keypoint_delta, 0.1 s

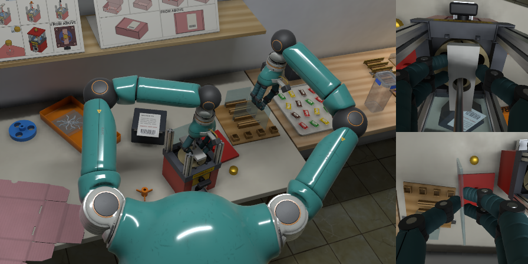R 328 1024 1178, -6 100 -4, -83 -7 -55, 0, tips 0 -8 145, 12 7 146, -12 7 146. L 131 1140 1057, -3 100 5, -84 0 -54, 29, tips 0 24 145, 12 -23 146, -12 -22 146. Base. Camera 1318, 8 70 70, 99 -12 0

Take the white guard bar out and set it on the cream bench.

R500500500t500515493i500489495m500487494 L500466500512500508488500492t500485495i500511497m500513496 B500500500
